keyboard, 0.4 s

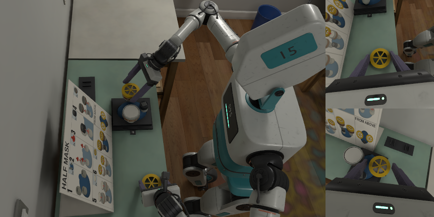R -12 1015 785, -54 82 -21, -36 0 93, 94. L 100 1106 412, -15 78 61, 97 1 24, 76. Camera 1975, 11 82 57, 99 -13 0

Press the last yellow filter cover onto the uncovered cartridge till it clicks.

R> r8 w1 L> r9 w2 x10
